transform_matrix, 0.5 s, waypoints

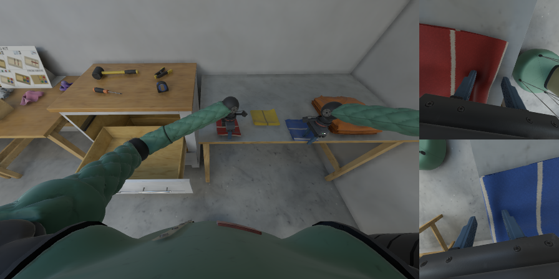R 639 -585 818, -6 6 -100, 100 1 -6, 50. L 680 -123 819, -7 -7 -99, -100 -1 7, 50. Base. Head 0 53. Camera 137 -6 1485, 60 0 -80, 0 -100 0
right matrix: -0.004 0.998 -0.064 0.639 0.998 0.008 0.056 -0.585 0.056 -0.064 -0.996 0.818; gripper: 0.050
left matrix: 0.010 -0.998 -0.068 0.680 -0.997 -0.005 -0.074 -0.123 0.074 0.068 -0.995 0.819; gripper: 0.050
base: 0.000 0.000 0.000
head: 0.000 0.919

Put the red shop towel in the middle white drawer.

right matrix: -0.004 0.998 -0.069 0.621 0.998 0.008 0.056 -0.584 0.057 -0.069 -0.996 0.817
left matrix: 0.010 -0.997 -0.073 0.627 -0.997 -0.005 -0.073 -0.124 0.072 0.073 -0.995 0.818
head: -0.001 0.919
